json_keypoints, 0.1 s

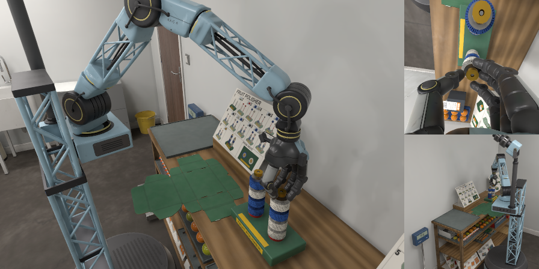R 429 -674 237, -1 0 -100, 99 -10 -1, 30, tips 0 -27 175, 30 10 178, 0 26 178, -30 7 178. Base. Camera -86 -1053 740, 48 75 -45, 83 -56 -5
{"arm": {"points": [429.9, -674.3, 356.8, 404.0, -671.4, 237.0, 453.7, -676.4, 236.6], "thumb": [0.0, -27.4, 175.5], "index": [30.3, 9.9, 178.0], "middle": [0.0, 26.0, 178.0], "ring": [-30.3, 7.3, 178.1]}, "base": [0.0, 0.0, 0.000]}

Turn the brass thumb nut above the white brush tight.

{"arm": {"points": [429.6, -672.9, 356.7, 408.4, -660.6, 237.0, 448.3, -683.8, 236.5], "thumb": [0.0, -21.9, 174.0], "index": [30.3, 8.5, 177.0], "middle": [0.0, 22.8, 177.6], "ring": [-30.3, 3.9, 177.1]}, "base": [0.0, -0.1, 0.000]}
